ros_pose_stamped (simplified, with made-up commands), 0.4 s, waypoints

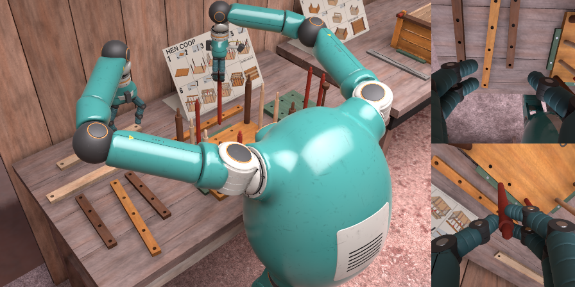R 534 -58 283, -2 3 -100, -79 62 4, 4, tips 0 -11 144, 12 10 146, -12 9 146. L 415 343 324, 0 1 -100, 9 -100 -1, 56, tips 0 37 146, 12 -36 147, -12 -36 147. Base. Camera -633 702 1179, 64 -41 -65, -54 -84 -1
right_pose: {position: {x: 0.5335, y: -0.0584, z: 0.2829}, orientation: {x: 0.438, y: -0.899, z: -0.018, w: 0.004}}
right_gripper: {position: 0.0036}
right_thumb: {thumb_x: 0.0000, thumb_y: -0.0114, thumb_z: 0.1441}
right_index: {index_x: 0.0115, index_y: 0.0097, index_z: 0.1457}
right_middle: {middle_x: -0.0115, middle_y: 0.0088, middle_z: 0.1457}
left_pose: {position: {x: 0.4152, y: 0.3428, z: 0.3236}, orientation: {x: -0.999, y: -0.045, z: 0.000, w: 0.005}}
left_gripper: {position: 0.0555}
left_thumb: {thumb_x: 0.0000, thumb_y: 0.0369, thumb_z: 0.1456}
left_index: {index_x: 0.0115, index_y: -0.0357, index_z: 0.1468}
left_middle: {middle_x: -0.0115, middle_y: -0.0357, middle_z: 0.1468}
base: {forward: 0.0000, left: 0.0000, turn_left: 0.000}

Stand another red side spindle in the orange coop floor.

right_pose: {position: {x: 0.5200, y: -0.0338, z: 0.2463}, orientation: {x: 0.438, y: -0.899, z: -0.020, w: 0.005}}
right_gripper: {position: 0.0000}
right_thumb: {thumb_x: 0.0000, thumb_y: -0.0003, thumb_z: 0.1389}
right_index: {index_x: 0.0115, index_y: 0.0008, index_z: 0.1422}
right_middle: {middle_x: -0.0115, middle_y: -0.0003, middle_z: 0.1418}
left_pose: {position: {x: 0.4153, y: 0.3427, z: 0.3237}, orientation: {x: -0.999, y: -0.045, z: -0.001, w: 0.005}}
left_gripper: {position: 0.0554}
left_thumb: {thumb_x: 0.0000, thumb_y: 0.0366, thumb_z: 0.1459}
left_index: {index_x: 0.0115, index_y: -0.0357, index_z: 0.1470}
left_middle: {middle_x: -0.0115, middle_y: -0.0357, middle_z: 0.1470}
base: {forward: -0.0001, left: 0.0002, turn_left: 0.000}
